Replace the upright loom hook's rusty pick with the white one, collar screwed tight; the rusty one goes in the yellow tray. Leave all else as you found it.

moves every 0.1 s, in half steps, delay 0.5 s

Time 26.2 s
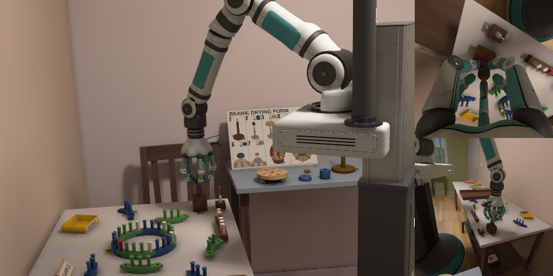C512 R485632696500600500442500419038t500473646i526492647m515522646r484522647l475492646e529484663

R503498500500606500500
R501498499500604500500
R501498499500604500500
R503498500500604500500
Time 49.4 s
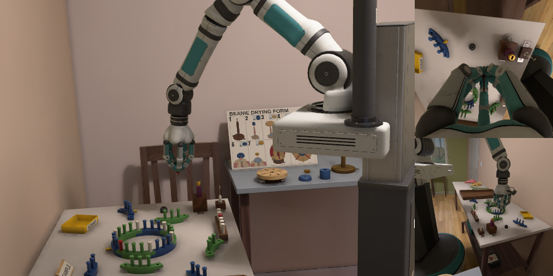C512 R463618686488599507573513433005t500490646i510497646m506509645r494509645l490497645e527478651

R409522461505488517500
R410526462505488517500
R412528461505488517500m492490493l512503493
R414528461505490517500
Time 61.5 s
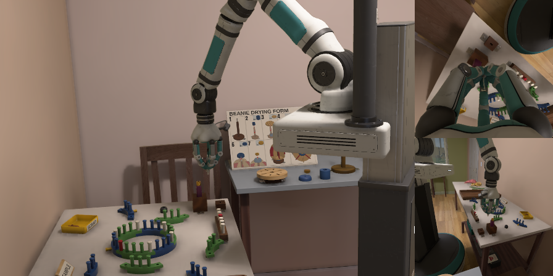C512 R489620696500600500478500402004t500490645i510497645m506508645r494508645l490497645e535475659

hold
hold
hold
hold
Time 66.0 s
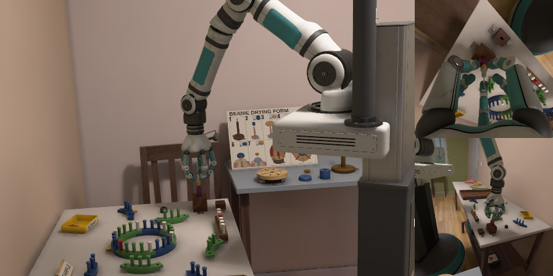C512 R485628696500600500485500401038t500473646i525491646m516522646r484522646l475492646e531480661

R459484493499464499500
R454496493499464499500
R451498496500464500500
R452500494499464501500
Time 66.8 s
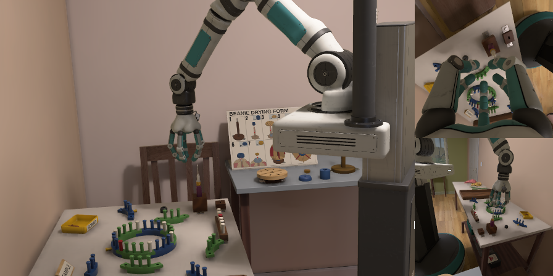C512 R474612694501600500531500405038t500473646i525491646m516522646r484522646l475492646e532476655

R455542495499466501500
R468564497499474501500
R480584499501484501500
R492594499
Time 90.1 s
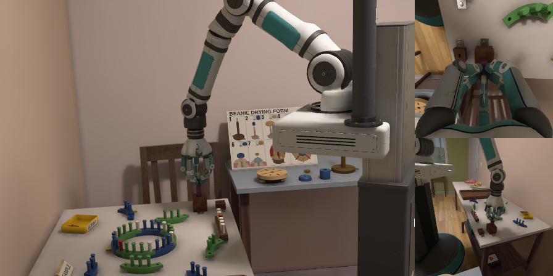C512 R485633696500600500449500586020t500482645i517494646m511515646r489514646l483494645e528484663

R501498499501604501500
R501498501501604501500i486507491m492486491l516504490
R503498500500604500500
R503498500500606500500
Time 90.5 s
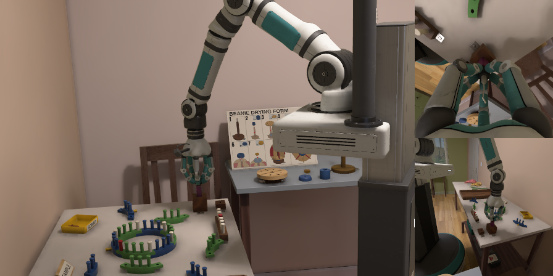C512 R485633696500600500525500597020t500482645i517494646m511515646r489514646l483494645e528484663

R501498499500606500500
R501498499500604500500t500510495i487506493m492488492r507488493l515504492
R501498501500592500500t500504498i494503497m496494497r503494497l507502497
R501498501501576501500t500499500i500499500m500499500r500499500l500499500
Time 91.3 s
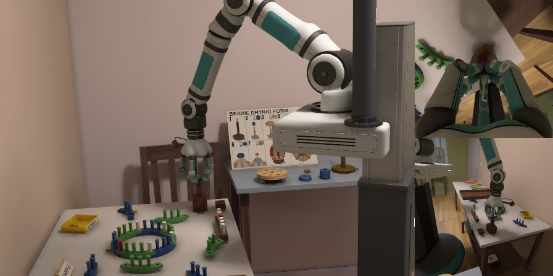C512 R485633696500600500598500479021t500482646i517494646m511515646r489514646l482494646e528484663

Rt500495500i505499500m503505500r496505500l495498500
Rt500495500i506498500m503505500r496505500l494498500
Rt500496501i505499501r497504501l496499502
R503498500500494500500
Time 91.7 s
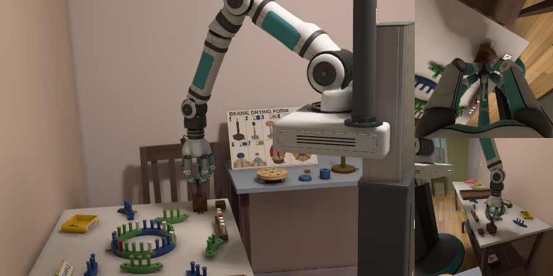C512 R485633696500600500591500458024t500480646i519493646m512516646r489516646l481494645e528484663

R501498499500470500500m501501501l499500501
R501498499500442500500t500499500
R503498500500418500500
R503498500500404500500
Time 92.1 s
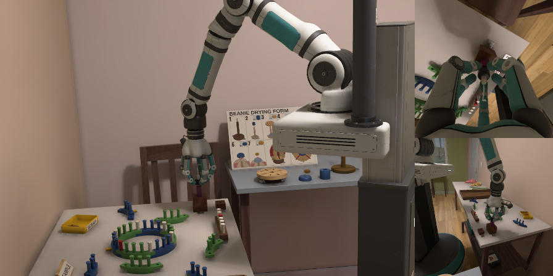C512 R485633696500600500591500458035t500475646i524492646m515521646r485521646l476492646e528484663

R503498500500398500500
R501498499500396500500
R501500499499394501500
R501500501499394501500
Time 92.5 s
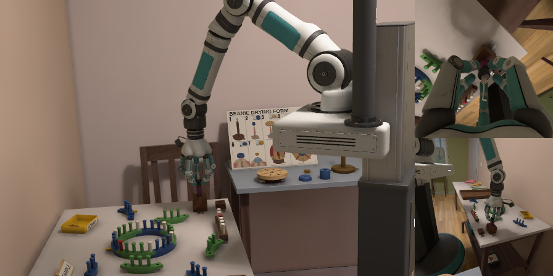C512 R485633696500600500600500496037t500474646i525492646m516522647r484521646l475492647e528484663

R501498501500396500500
R503498500500396500500
R501498499500396500500
R503498500500396500500
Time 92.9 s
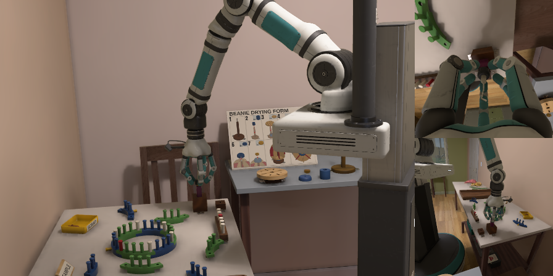C512 R485633696500600500574500567038t500473646i525492646m516522647r484521646l475492647e528484663

R503498500500394500500
R503500500500394500500
R500500500500396500500
R500498500500396500500
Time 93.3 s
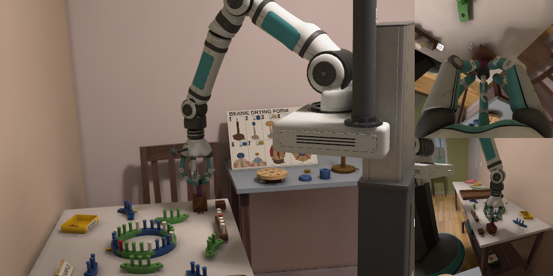C512 R485633696500600500505500600038t500473646i525492646m516522647r484521646l475492647e528484663

R503498500500396500500
R503498500500396500500
R501498499500396500500
R500498500500394500500
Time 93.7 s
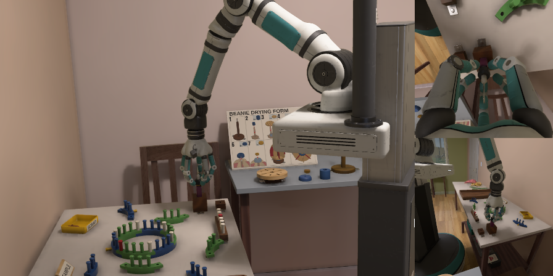C512 R485633696500600500433500574038t500473646i525492646m516522647r484521646l475492647e528484663

R503498500500394500500
R503500500500396500500
R503500500500396500500
R500498500500396500500
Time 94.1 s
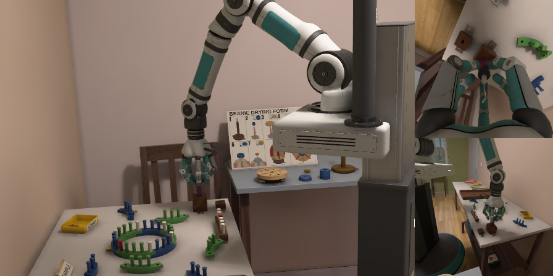C512 R485633696500600500400500505038t500473646i525492646m516522647r484521646l475492647e528484663

R500498500500396500500
R503498500500394500500
R503498500500394500500
R503498500500396500500
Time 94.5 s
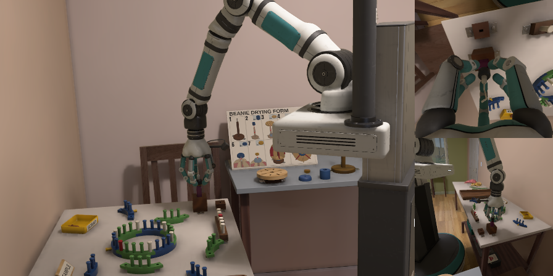C512 R485633696500600500426500433038t500473646i525492646m516522647r484521646l475492647e528484663

R501500499500398500500i499500500m499499500r501500500l501500500
R501500499500408500500t500504500i496501500m497496500r503497500l504501500
R503498500500424500500t500507500i493502500m496496500r505494500l505501500
R503498500500454500500t500509500i495501500m496495499r503496500l505502500
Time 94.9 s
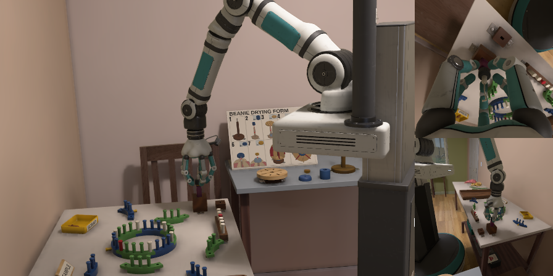C512 R485633696500600500496500400038t500473646i525492646m516522647r484521646l475492647e528484663

Rt500504501i495502500m496495500r503496500l505502500
Rt500504500i495502500m497495500r503496500l505502500
Rt500503498i494502497m497495497r504495497l506502497
R500498500500522500500t500509494i488504492m492489492r508489492l513504492
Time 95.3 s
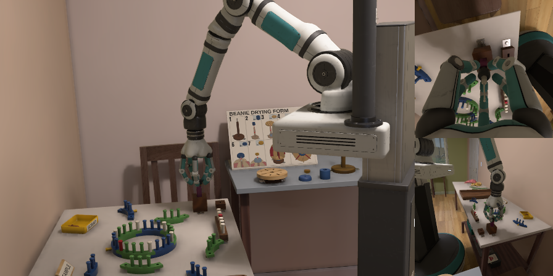C512 R485633696501600500560500420031t500477646i522493647m514519647r486519647l478493647e528484663

R501500501500548500500t500513492i483505489m489485488r511485488l518505488
R501498501501574501500i483506489r511484489l518505489
R503496500501594501500t500513493m488485489
R501496499500602500500i483507489
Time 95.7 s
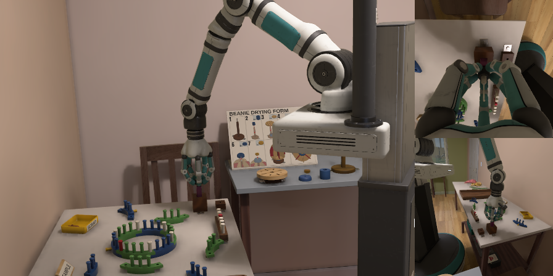C512 R485633696501600500565500424022t500481647i518494647m511516647r489516647l481494647e528484663

R500498500500604500500
R501498501500606500500
R503498500500606500500
R503498500500606500500
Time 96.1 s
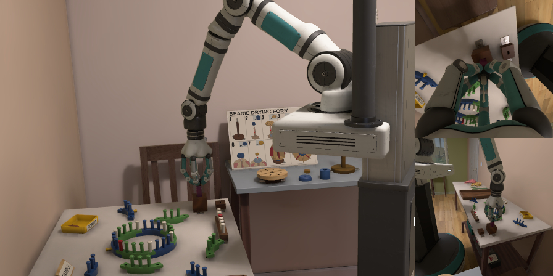C512 R485634696500600500520500402020t500482646i517494645m511514646r490515646l482495646e528484663

R501498499500606500500r510484489l518503489
R501498499501604501500
R501498501501604501500
R501498501500606500500
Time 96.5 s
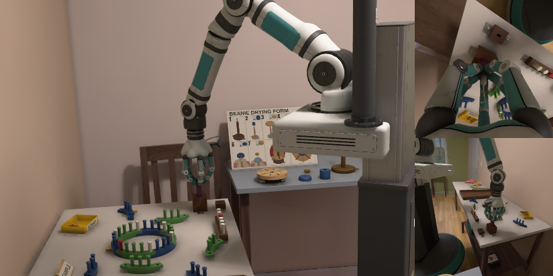C512 R485634696501600500444500417020t500482646i517494645m511514646r490515646l482495646e528484663

R501498501500606500500
R500498500500604500500
R503498500500604500500
R503498500500606500500
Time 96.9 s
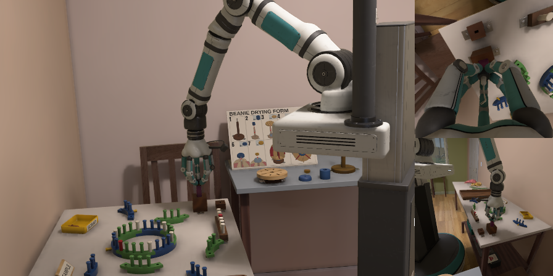C512 R485634696500600500402500481020t500482646i517494645m511514646r489515646l483494646e528484663

R503498500501606501500
R503498500501606501500
R503498500500606500500t500513492i484507490
R501498501500604500500
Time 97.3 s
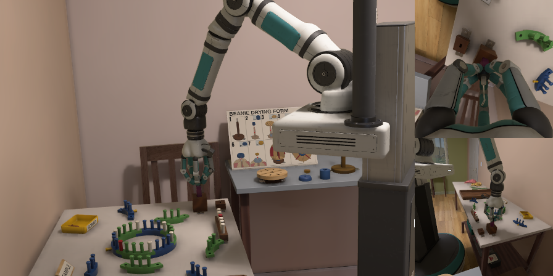C512 R485634696500600500417500556020t500482646i516494645m511514646r489514646l482494646e528485663

R501498499500604500500
R501498499501606501500
R503498500501604501500
R503498500500590500500
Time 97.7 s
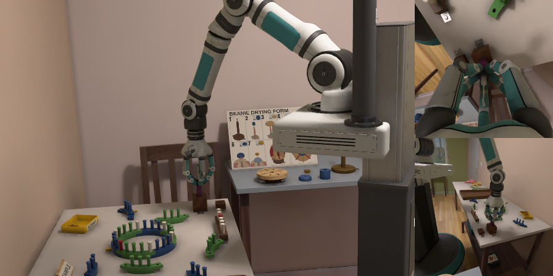C512 R485634696500600500482500598020t500482646i517494645m511514646r489514646l483494646e528484663

R503498500500574500500
R503498500500546500500
hold
Rt500513493m486486488r508483489l518502490
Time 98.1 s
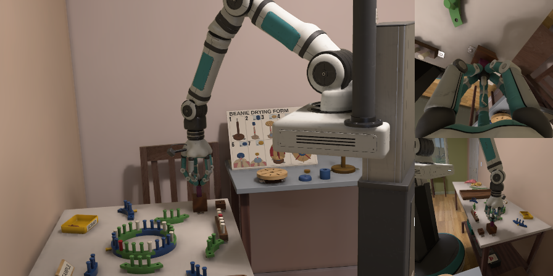C512 R485634696500600501557500582020t500482645i517494645m511514646r489515646l483494646e528484663

hold
R501498501500504500500
R501498501500536500500i485510490m486487489r507482490l518501490
R500498500500576500500
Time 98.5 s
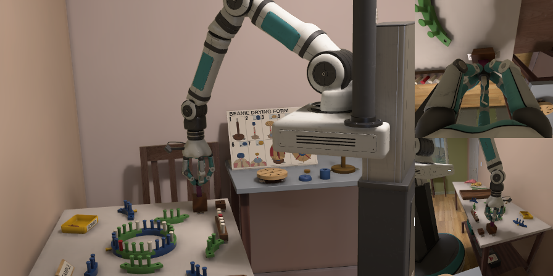C512 R485634696500600500582500557020t500482645i516493645m512514646r491515645l483495645e528484663

R500498500500570500500
R503498500501532501500i485511490r506481489
R503498500501508501500
Ri486514491m484489489r503480489l518500491
Rt500512494i486509491m487488490r506483490l516501492
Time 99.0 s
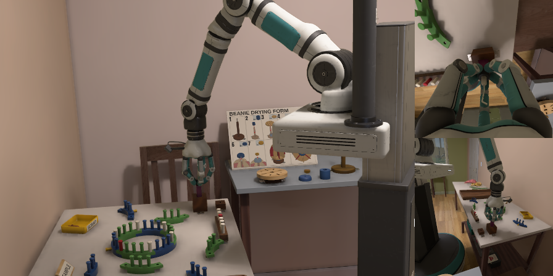C512 R485634696500600500591500542020t500482645i516492645m512514645r491515645l483494645e528485663

Rt500505497i494505496m493495496r502492496l507500496
Rt500500499i500500499m500500501r500500501l500500499
Rt500499500i501500500m500501500r499500500l499500500
Rr499500500
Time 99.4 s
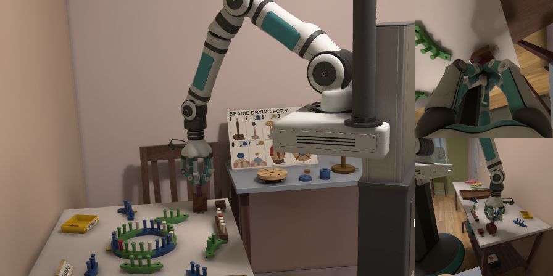C512 R485634696500600501598500520020t500482645i516491645m513513645r492516645l483495645e528484663

Rt500499500i501501500m500501499r499500499l500499500
Rt500499500i502500500m500502500r498501500l499499500
Rt500494500i506500500m503506500r495505500l495497500
Rt500490500i511499500m504509500r491507500l490496500
Rt500489501i511499501m505510501r491507501l489496501
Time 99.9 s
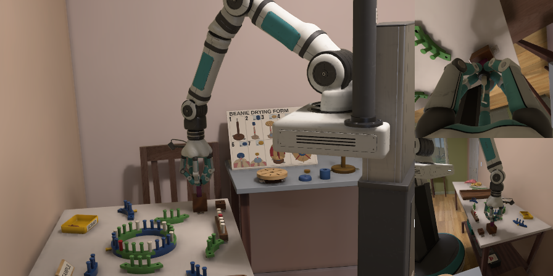C512 R485634696500600501598500519024t500480646i517490646m515514646r492518646l481495646e528484663

Ri508500501
hold
Ri502500500m500502500
hold
Ri501500500
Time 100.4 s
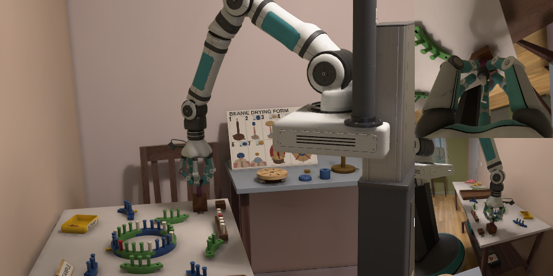C512 R485634696500600501598500519042t500470646i527489646m518522646r484524646l473491646e528484663

R500490500t500497500i504499500m502504500r497503500l497499500
R501480499t500493500i507498500m504506500r495506500l493498500
R503464500t500490500i510497500m506508500r494508500l491497500
R503444500t500489500i511497500m507509500r493509500l489496500
R501426501t500489500i511497500m507510500r493509500l489496500
R503416500t500489500i511497500m507510500r493510500l489496500
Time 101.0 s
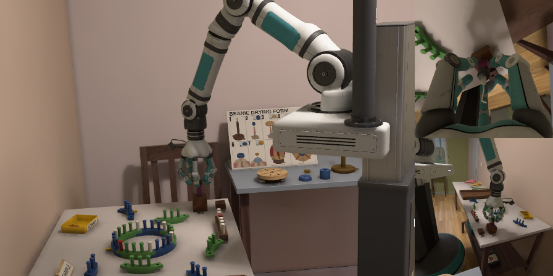C512 R485634696500600501598500519049t500467647i531490646m519526647r481526647l469490647e528484663

R507418496504500507500t500489500i511496500m507509500r493510500l489496500
R513428491510500515500
R519446486514500519500
R521462484517500522500m501502500
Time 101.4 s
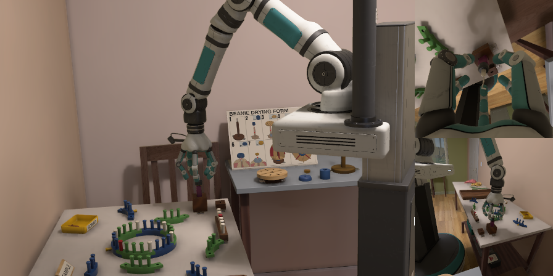C512 R485624696500600501598500519072t500455647i542486646m526535647r474535647l458486647e533477659

R522472486518500524500l499500500
R522474486520500525500
R522472486520500525500
R521472484518500527500
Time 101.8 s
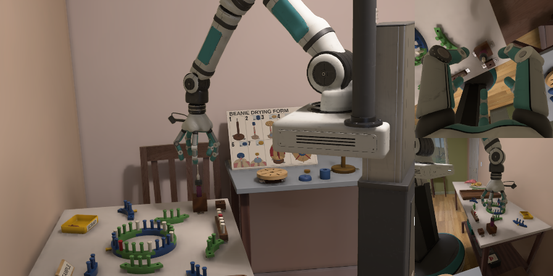C512 R486608695492600506598506519096t500443647i553483646m533545647r467546647l447482647e544465651

R521474484517498525500
R521476487518500524500
R518480490514500519500
R513486494511500512500
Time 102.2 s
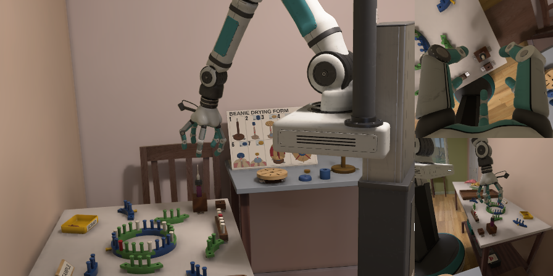C512 R490602692475595520595521521098t500443647i554482646m533546647r466546647l446482647e554457644

R507492496505500506500
hold
hold
hold
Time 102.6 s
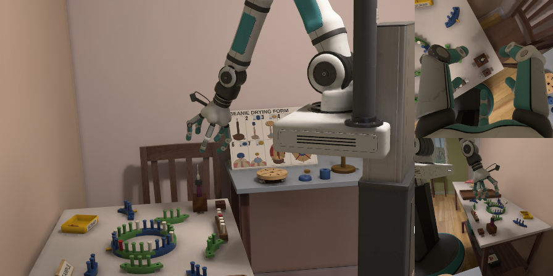C512 R494596689458585532590535525098t500443647i554482646m533546647r466546647l446482647e561454639

hold
hold
R503500500
hold
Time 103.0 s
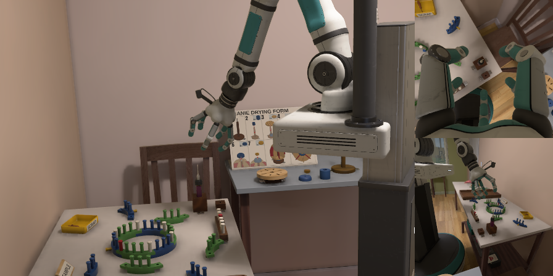C512 R495595688454582535589538527098t500443647i554482646m533546647r466546647l446482647e562453638

hold
hold
hold
hold
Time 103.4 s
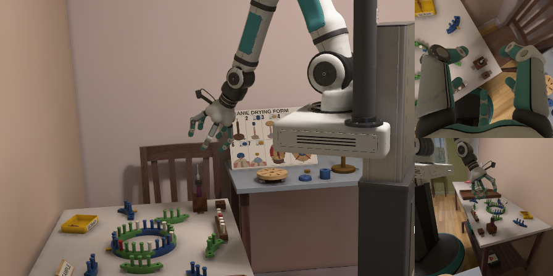C512 R495595688455582535589538527098t500443647i554482646m533546647r466546647l446482647e561453638

hold
hold
hold
hold
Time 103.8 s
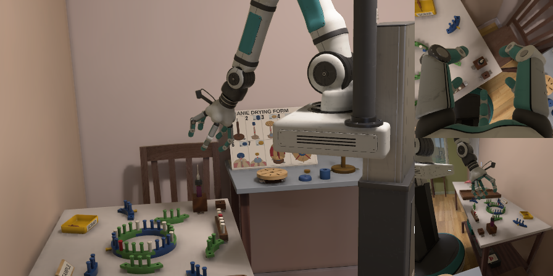C512 R495595688455582535589538527098t500443647i554482646m533546647r466546647l446482647e561453638

done
